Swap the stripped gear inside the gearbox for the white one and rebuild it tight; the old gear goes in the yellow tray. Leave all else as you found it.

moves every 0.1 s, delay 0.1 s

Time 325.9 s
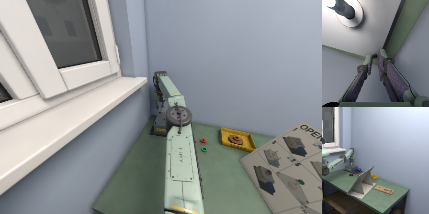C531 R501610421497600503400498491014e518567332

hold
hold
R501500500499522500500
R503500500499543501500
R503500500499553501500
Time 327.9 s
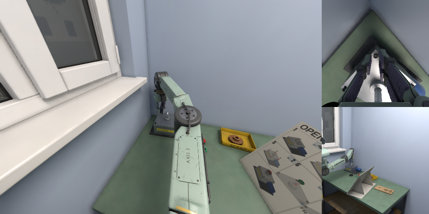C531 R502610418497600503588501547016e526565331

hold
hold
hold
R501501501500478500500
R502501502501456499500
R502500502501446499500
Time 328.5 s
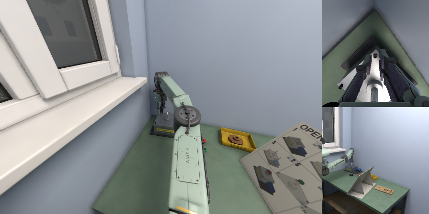C531 R502610419497600502577501563016e526566331

R502500502502447499500
R501500503502446499500
R501500503502446498500
R499500503501445498500
R499500503501445498500
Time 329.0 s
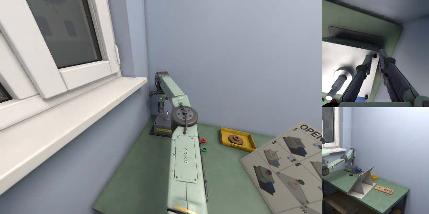C531 R503610420497600502492497600016e524566332

R499500503501446499500
R499499502502445499500
R498499502502446499500
R498500502502445498500
R497500501501446498500
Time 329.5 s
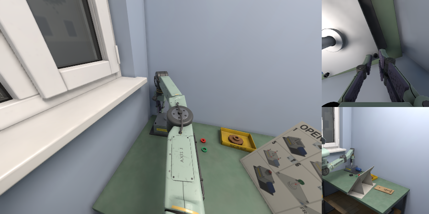C531 R502610421497600502413496549016e519567332

R497500501501449499491
R498500500501467499500
R499500500501485500500
hold
hold
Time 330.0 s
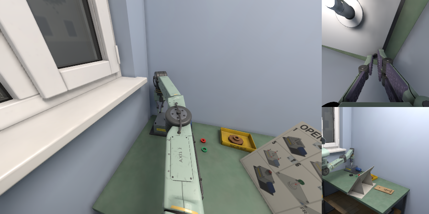C531 R501610421497600503400498491009e518567332

R501500500499522500500
R502500500499543501500
R503500499498554501500
R503500499499553501500
R502500498499554501500
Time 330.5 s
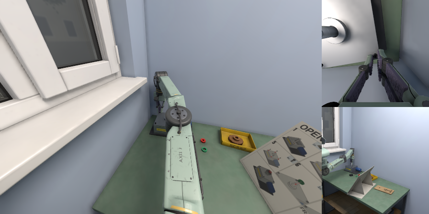C531 R502610421497600502412497547009e518567332

R502500498499555501500
R502500497498555502500
R501500497498554502500
R500500497499554501500
R500500497499554501500
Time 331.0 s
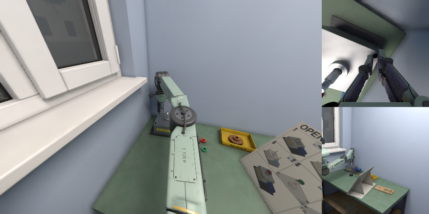C531 R503610420497600502481498598009e522566332

R499500497499553501500
R499500498498555502500
R498500498498555502500
R498500498499552501507
R498500499499534501500
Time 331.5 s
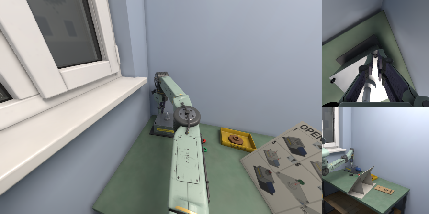C531 R502610418497600502577501564009e526566331

R499500500500514501500
hold
hold
hold
R501500501500478499500
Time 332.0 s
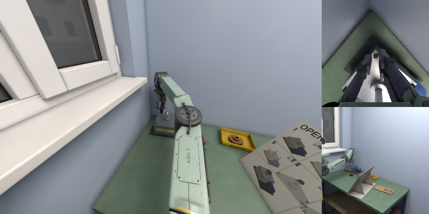C531 R502610418497600503589502546016e527566331

R502500501501457499500
R502500502501446499500
R502500503501446499500
R501500503501446498500
R501500502502447498500
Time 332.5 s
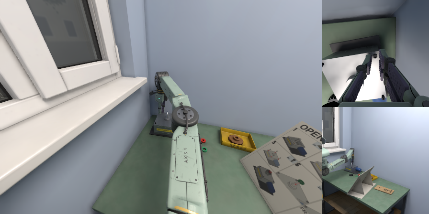C531 R502610419497600502539500592016e524566331

R500500503502446499500
R499500503501446499500
R498500503501446499500
R498500502502446498500
R498500502502446499500
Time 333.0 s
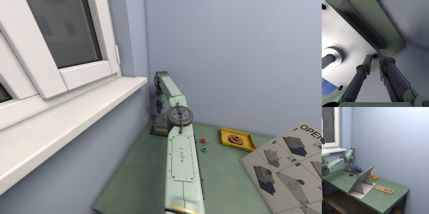C531 R502610421497600502438497579016e520567332

R498500502502446499500
R497500501501446499500
R498500501501450498491
R498500500501466499500
R499500500501485500500
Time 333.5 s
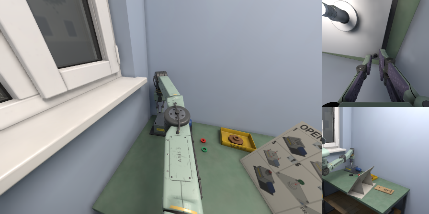C531 R501610421498600502400498497015e517567333

hold
hold
R500499500500500499500
hold
R500499500500500500500
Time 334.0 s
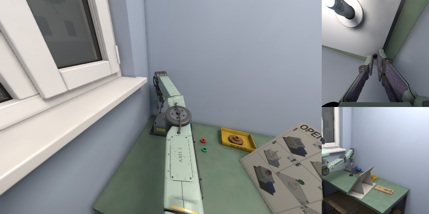C531 R501610421498600502400498491009e518567332

hold
hold
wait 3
R500498501
hold
hold
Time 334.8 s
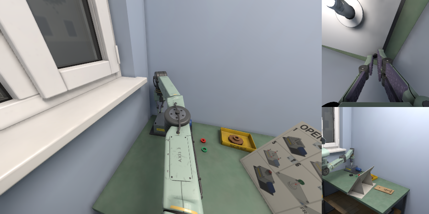C531 R501610421498600502400498491009e517567333

R500499500
R500499500500504500500
R501499500500522501500
R502499500499541501500
R503499499499551501500
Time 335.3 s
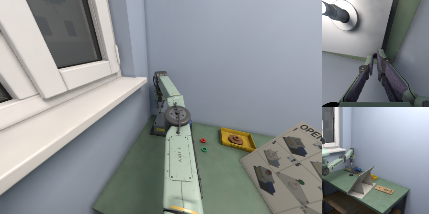C531 R501610421497600502401497512008e517567332

R503499499499553501500
R502499498499554501500
R502499498499555502500
R501499497498555502500
R501499497498553502500
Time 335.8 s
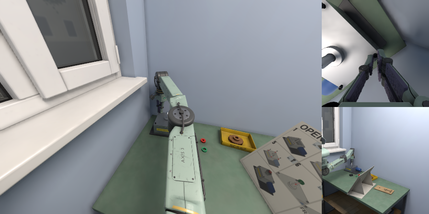C531 R503610420497600502454497589008e521566332

R500499497499553501500
R499499497499554501500
R499499498499555501500
R498499498499554501500
R498499498499554502500
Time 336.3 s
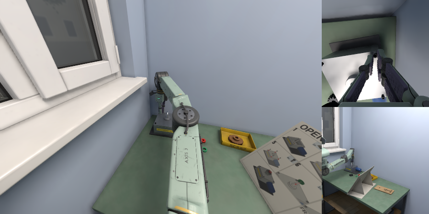C531 R503610419498600502547499588008e525566331

R497499499499551502508
R498499500499534501500
R499499501500515500500
hold
hold
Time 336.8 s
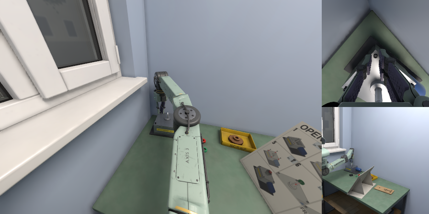C531 R502610418497600502589501546016e526565331

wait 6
R500501500
hold
hold
hold
R500493499
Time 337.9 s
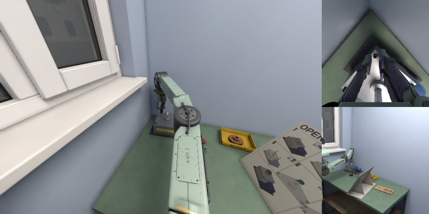C531 R502610418497600503589501547016e526566331

R499487498500498500510
R498485496500489500500
R498488492500477500500
R497491489500463499500
R496492486501454499500
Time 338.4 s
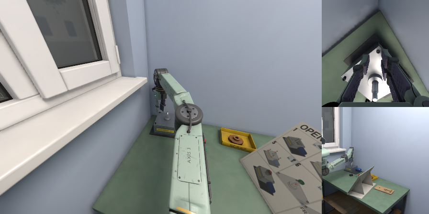C531 R501605416497600502576501565026e527563330

R495492483501448499500
R496493482500447498500
R495494482500447498500
R494496482500447499500
R495497481500446499500
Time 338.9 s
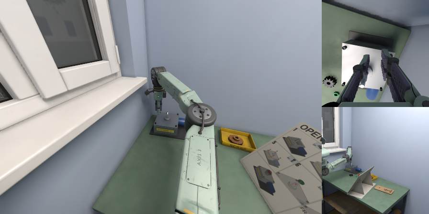C531 R499601407499600502493498600026e536561327

R495498481499446499500e513504496
R495499481499446499500
R495500482499446499500
R494501482499447500500
R495503482499448500500
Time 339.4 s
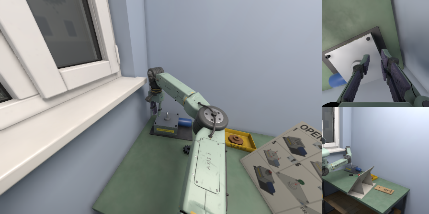C531 R496601398500600501414499551026e543562324

R495506483500449499500e512497493
R496508486500453499500e510497494
R497509489499462500500e507501497
R498510493499474500500
R499508497499485500500
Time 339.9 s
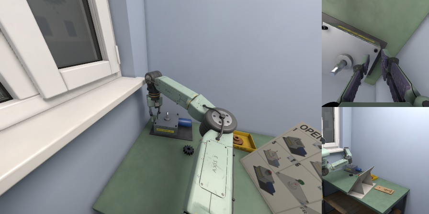C531 R494604390500600500403500474026e549562322

hold
hold
hold
R500504499500500500492
R500508498
R500510499
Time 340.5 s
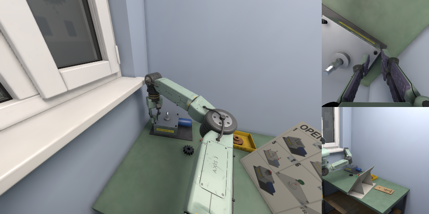C531 R493606390500600500406500466026e550564322

R500508500
R500505500
hold
hold
R500500500500500500489
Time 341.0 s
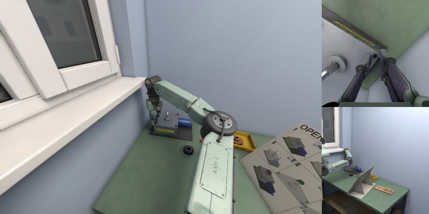C531 R493610389500600500406500466018e550566322

hold
hold
hold
R500500500
hold
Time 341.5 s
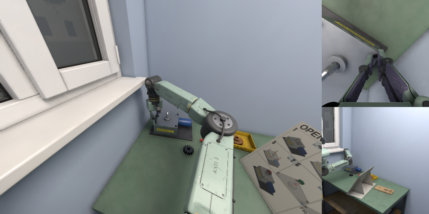C531 R493610389500600500406500466009e550566322

hold
hold
R501500500500525500500
R502500500500550500500
R503500499500562500500
R503500499501563500500
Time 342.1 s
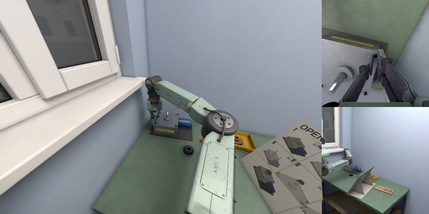C531 R494610389500600500401500510008e551565321

R503500498500562500500
R502500498500561500500
R502500497500562500500
R501500497500562500500
R500500496500563500500
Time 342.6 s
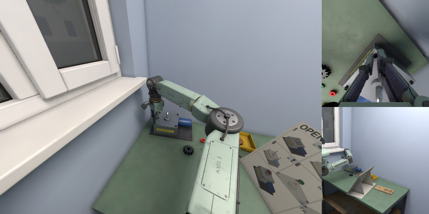C531 R495610388500600500465500594008e552561319

R500500496500563500500
R499500496500563500500
R498500497500561500500
R497500497500562500500
R497500498500561500500e498495499
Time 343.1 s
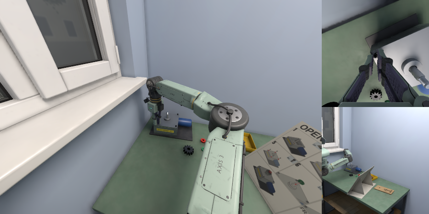C531 R495610387500600500561500579008e553555317

R497500499500562500500e498500501
R496500499500562500500
R496500500500561500500e498502502
R496500501500561501500e498501502
R497500501500562501500e497498501
